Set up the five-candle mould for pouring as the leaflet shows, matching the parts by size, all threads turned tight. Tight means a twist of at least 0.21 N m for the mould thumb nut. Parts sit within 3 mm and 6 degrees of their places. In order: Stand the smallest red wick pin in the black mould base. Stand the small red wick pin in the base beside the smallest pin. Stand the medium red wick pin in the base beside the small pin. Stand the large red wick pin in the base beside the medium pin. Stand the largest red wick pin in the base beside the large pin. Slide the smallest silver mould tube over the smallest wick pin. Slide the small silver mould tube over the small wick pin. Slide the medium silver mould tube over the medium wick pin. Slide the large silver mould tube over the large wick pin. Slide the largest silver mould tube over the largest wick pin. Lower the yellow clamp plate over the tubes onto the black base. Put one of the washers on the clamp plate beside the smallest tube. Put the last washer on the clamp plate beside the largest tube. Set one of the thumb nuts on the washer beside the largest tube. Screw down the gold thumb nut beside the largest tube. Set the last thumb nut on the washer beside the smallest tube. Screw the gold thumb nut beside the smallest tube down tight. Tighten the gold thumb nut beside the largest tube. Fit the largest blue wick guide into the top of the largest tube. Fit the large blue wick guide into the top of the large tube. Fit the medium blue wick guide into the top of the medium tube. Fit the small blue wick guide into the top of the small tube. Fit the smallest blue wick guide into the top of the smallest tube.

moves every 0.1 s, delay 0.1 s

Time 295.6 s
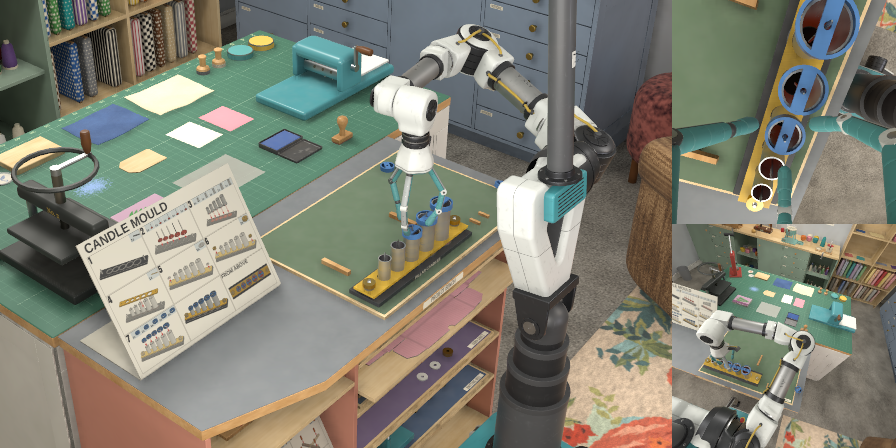C533 R546813743501600498563498423061t500463699i532518699m469519699e584745823

R523459531497488503500
R533479544497487503500
R539500552498487503500
R541512554498487503500e571531541
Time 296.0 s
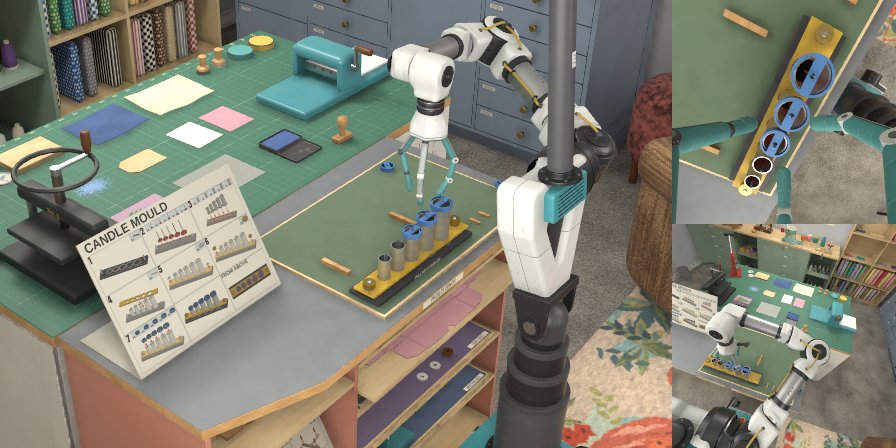C533 R554800754497600494574498432062t500463699i532518699m468519699e597743832

R541517553498487503500
R540519552498487503500
R540520552499487503500
R540519553499487504500
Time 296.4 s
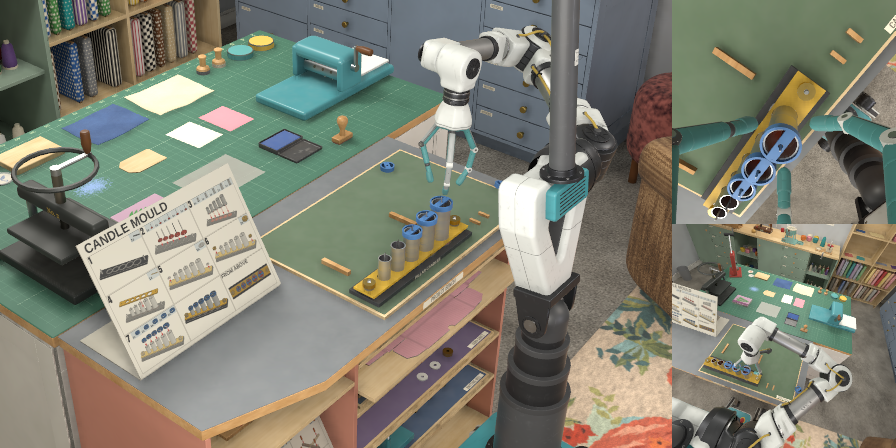C533 R568806773494599490583500445062t500463699i532518699m468519699e623755845

R540518553499487504500
R541518553499487504500
R540519553499487504500
R540519553499488504500
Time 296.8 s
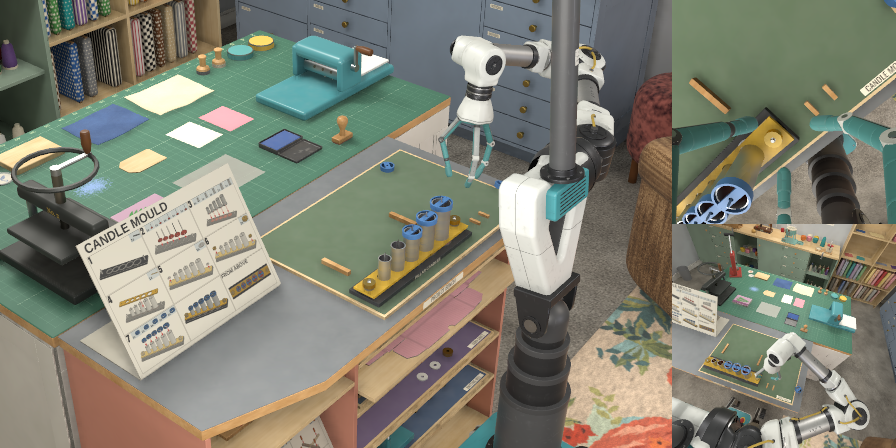C533 R582813792490599487591504459062t500463699i532518699m468519699e656767848

R540519553499488504500
R540518552500487504500
R540518553500487505500
R540518553500487505500e562503461
